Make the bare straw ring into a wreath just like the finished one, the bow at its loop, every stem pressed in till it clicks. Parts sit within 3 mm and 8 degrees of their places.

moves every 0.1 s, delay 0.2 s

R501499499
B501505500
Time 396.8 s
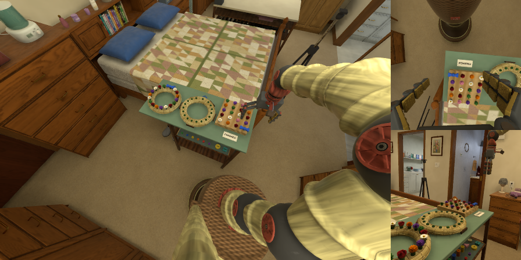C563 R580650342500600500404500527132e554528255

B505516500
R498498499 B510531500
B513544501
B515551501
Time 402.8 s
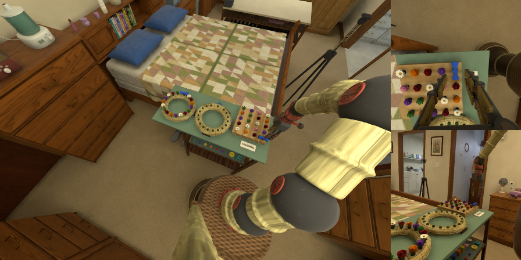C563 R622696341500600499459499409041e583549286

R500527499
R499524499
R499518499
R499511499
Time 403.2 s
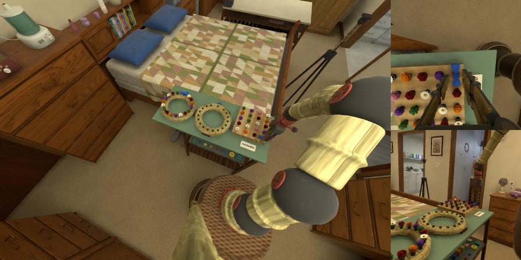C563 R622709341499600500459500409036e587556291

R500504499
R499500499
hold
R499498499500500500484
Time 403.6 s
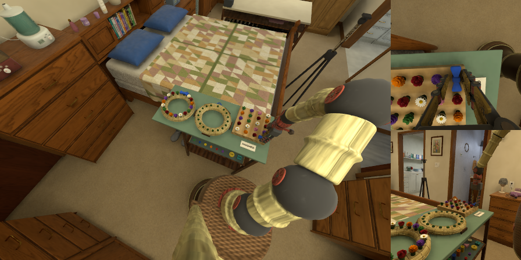C563 R622714341500600500459500409036e588558292

hold
hold
hold
hold
hold
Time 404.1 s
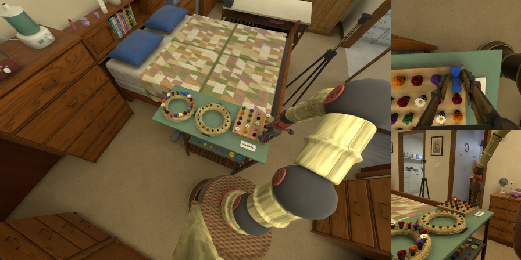C563 R622713341499600500459500409031e588558292

hold
hold
R499499500
R499495500500500499496
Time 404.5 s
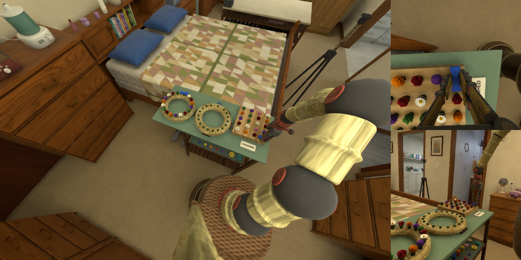C563 R622713341499600500459500409022e588557293

R500489500
R500480499500500500500
R499474499
R496471502
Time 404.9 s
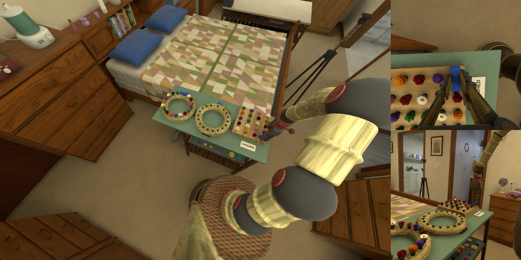C563 R622711341500600500459500409022e587556291

R491472507
R484477515
R477484522
R470491529
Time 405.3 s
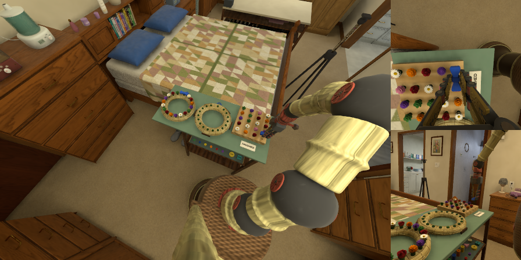C563 R619698345500600500459500409022e581550288

R466495533
R463497534
R463497535
R464497535
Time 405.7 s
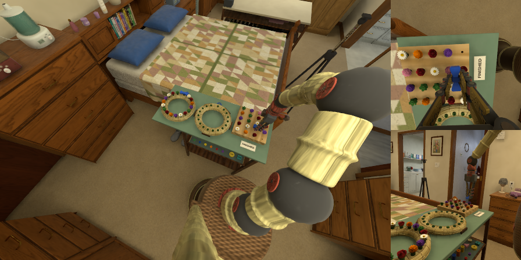C563 R605696358500600499459499409022e574550293

R464498535
R464498535
R464498535
R464497535
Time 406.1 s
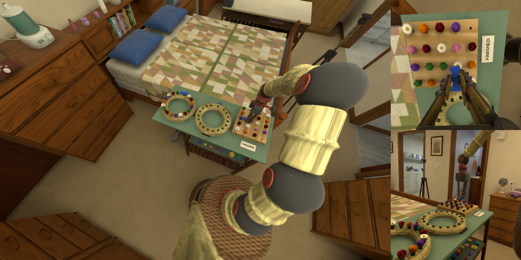C563 R590696373500600499459499409022e567554301

R464498534
R464498534
R465497535
R465497535
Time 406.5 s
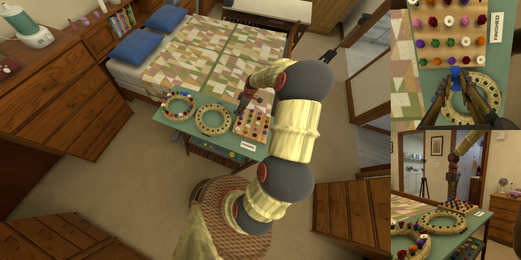C563 R575695389500600499459499409022e560559309

R465497535
R464498534
R466498533
R471498529
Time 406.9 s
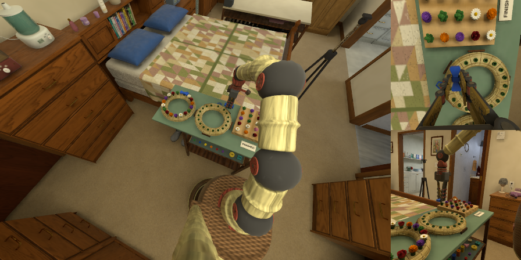C563 R560695404500600499459499409022e553566317

R477498523
R485500514
R491502507
R497505503
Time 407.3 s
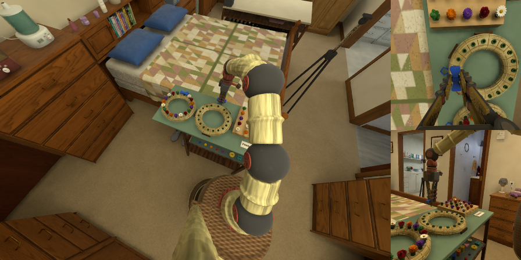C563 R549695414500600499459499409022e549572323

R500505501
R501504499
hold
hold
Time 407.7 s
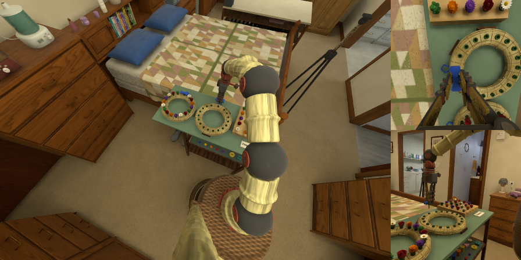C563 R548698416500600500459500409022e548574324

hold
hold
R501498498
R502498498
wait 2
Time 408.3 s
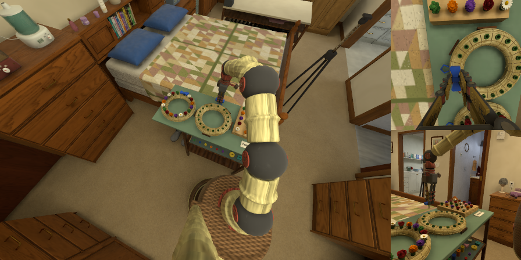C563 R548698415500600500459500409022e548574324

hold
R499501497
R498505496
R498510497
R500512498
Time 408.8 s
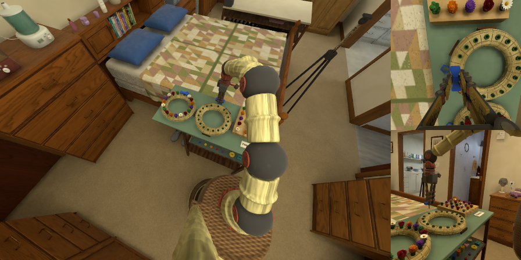C563 R548699415500600500459500409022e548574324

R500514498
R501514498
R501513498
R501512499
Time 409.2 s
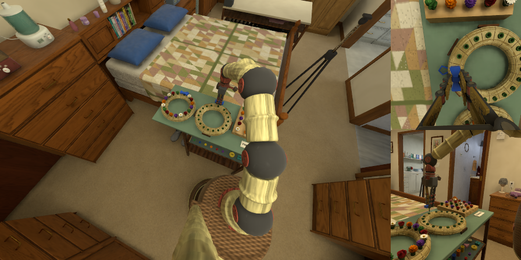C563 R548705415500600500459499409022e548578326

R501513498
R500511498
R500506499
hold
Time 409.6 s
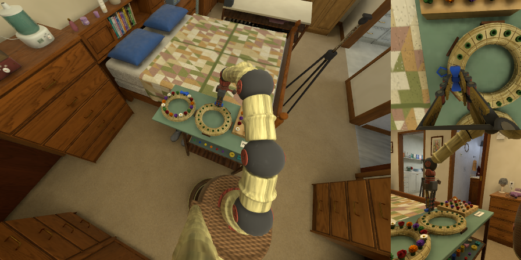C563 R548711414500600500459500409022e548581328

hold
R500499499
R500498499500500499520
hold
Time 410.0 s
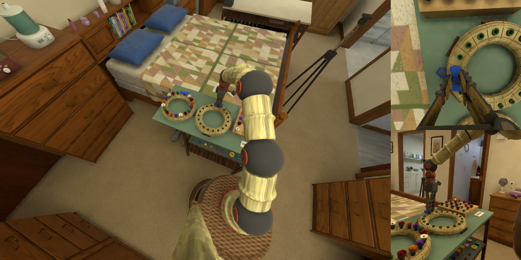C563 R548712415499600500459500409022e548581329

hold
hold
hold
hold
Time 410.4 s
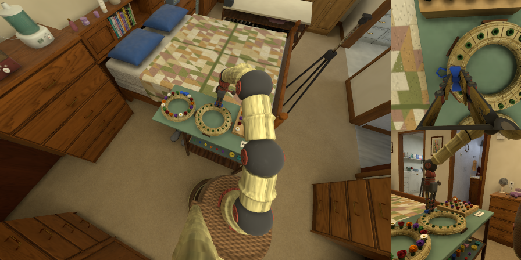C563 R548712415500600500459500409030e548581328

R501496498
R501492498
R501487499
R501481499
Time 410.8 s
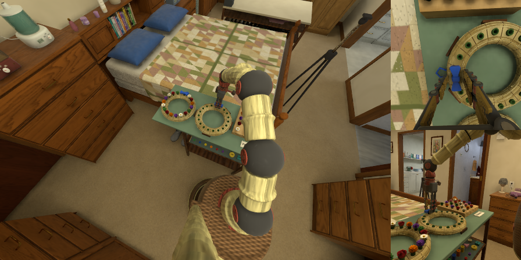C563 R548711414500600500459500409042e548580327

R501477498
R503477495500502500500
R506481489500504500500
R511488480500507500500
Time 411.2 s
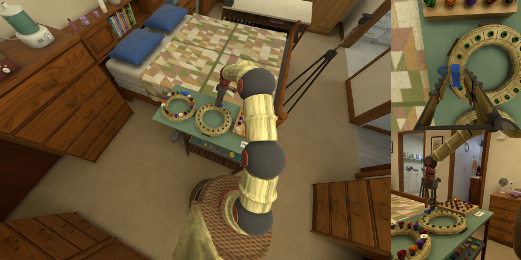C563 R548704414500600500459500409042e548575325

R517494471500510500500
R522498462499513500500
R526500456499515500500
R527500455500516500500
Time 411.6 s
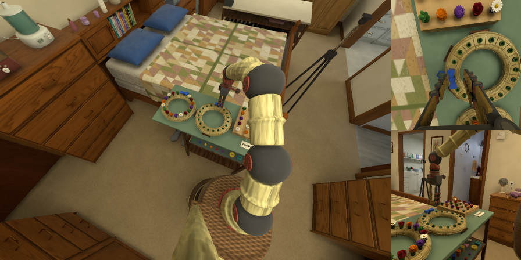C563 R553700405500600500448501415042e551567318

R527500454500517500500
R526500454499517500500
R526500454499516500500
R526500454499516500500
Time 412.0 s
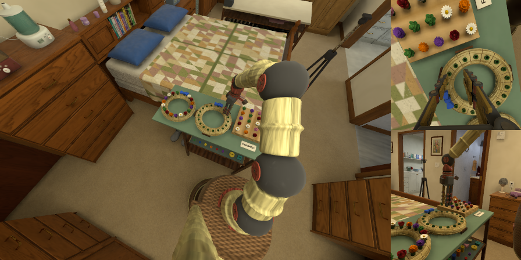C563 R563701389500600501432501427042e555561310

R526500455499516500500
R522500462500514500500
R518500469500511499500
R512502480499507499500
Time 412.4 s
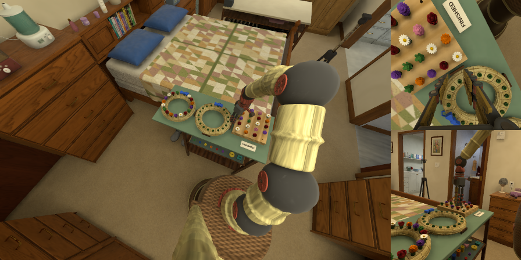C563 R574702368500600500415500448042e561553299

R507504487499504500500
R504507494499502500500
R502507497
hold
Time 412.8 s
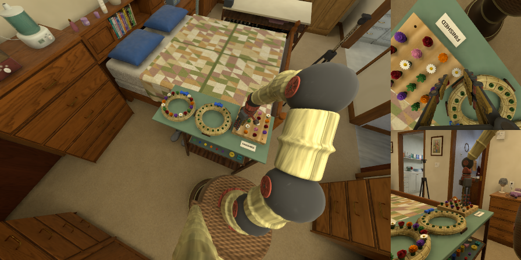C563 R579703361500600500410500456042e563552297

hold
R500498499
hold
hold
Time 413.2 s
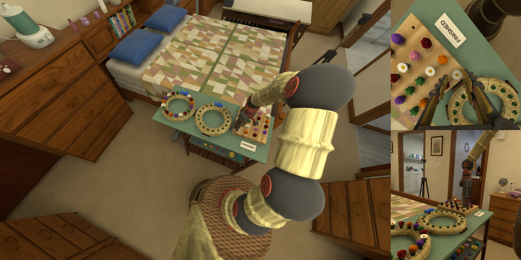C563 R579705361500600500410500456042e563553298

hold
R500508498
R499517498
R499520498
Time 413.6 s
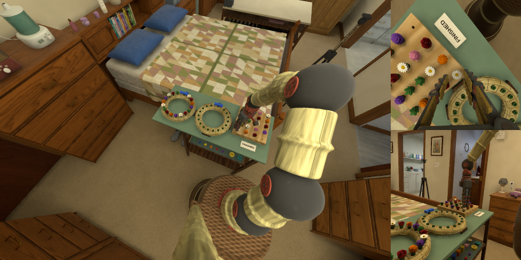C563 R579706361500600500410500456042e563554299

R501515499
R501508498
hold
R500498499
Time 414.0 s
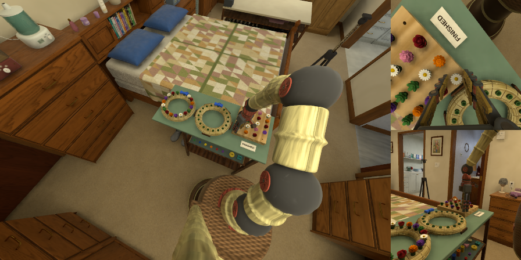C563 R578714360500600499410500456042e564558302

R500498499501500500483
hold
hold
hold
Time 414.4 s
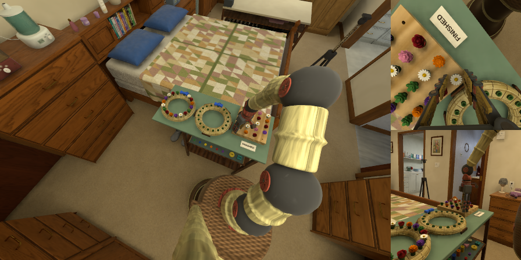C563 R578714360500600500410500456042e564558302

hold
R501499499
hold
hold
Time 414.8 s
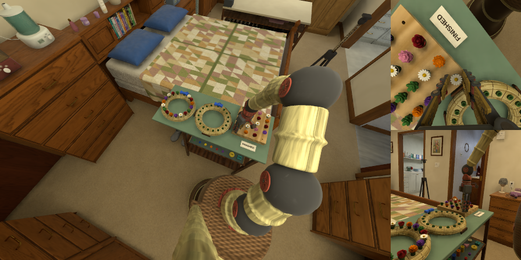C563 R578714360500600500410500456032e564558302

hold
R501499499500500500494
R501498499
R501494499
R500488499
R500480499
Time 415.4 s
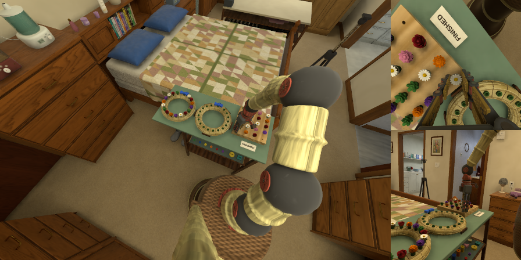C563 R578713360500600500410500456029e564557302

R500474499
R499471503499499500500
R496472508499498500500
R492477518500495500500
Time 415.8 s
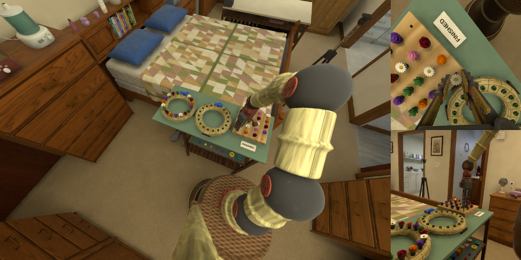C563 R578704361500600500410500456029e562552297

R489483527500492501500
R485490537500490501500
R482495543500489500500
R480497545501488500500
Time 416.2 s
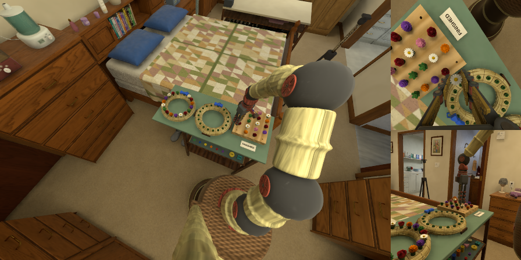C563 R574697370500600500414500448029e561551298

R480496544501488500500
R480496544501487501500
R481496543501488501500
R484497537501490501500
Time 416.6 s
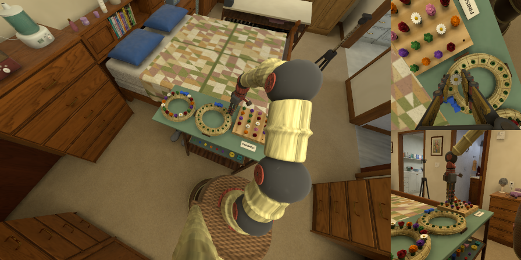C563 R565696391500600499426500433029e556560310

R488498528501492500500
R492500518501494500500
R495503510
R498505504501499500500
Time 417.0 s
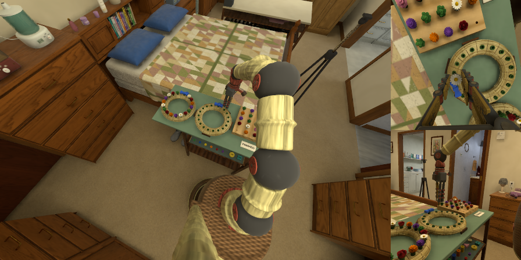C563 R559696404500600499435499424029e553567317

R500506501
R501503499
hold
hold
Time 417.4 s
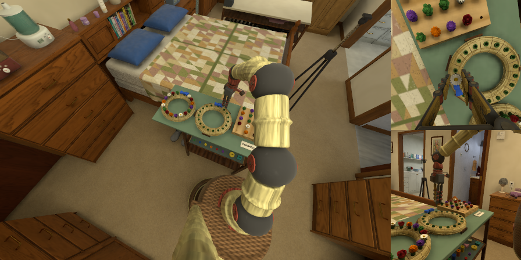C563 R559698406500600500436500423029e553569319

R501508499
R500518500
R500522499
R501519499
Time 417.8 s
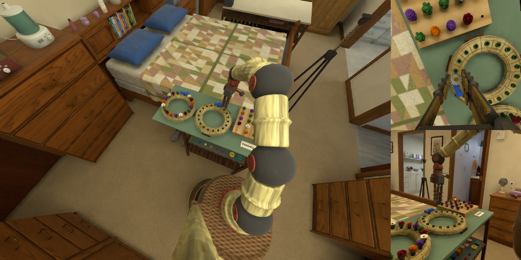C563 R559702406500600500436500423029e553571321

R501516498
R501515498
R500514498
R500511499
